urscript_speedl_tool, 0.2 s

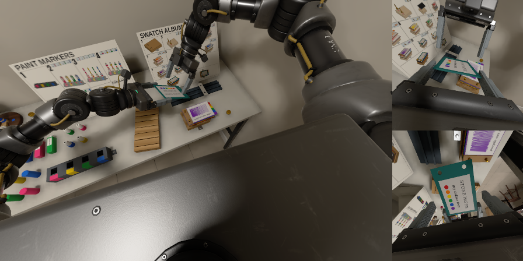R -88 426 432, -44 82 -36, 64 0 -77, 110. L -147 432 383, 70 42 57, 63 0 -77, 99. Base. Head -18 65. Camera 1428, 0 90 43, 100 0 0

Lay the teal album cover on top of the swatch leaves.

speedl(in_tool([-0.002, 0.000, 0.089, 0.00, 0.00, 0.00]), a=5) # right
rq_move(0) # right
speedl(in_tool([0.000, 0.000, 0.000, 0.00, 0.00, 0.00]), a=5) # left
rq_move(39) # left
set_base([0.000, 0.000, 0.00])
set_head([0.00, 0.00])
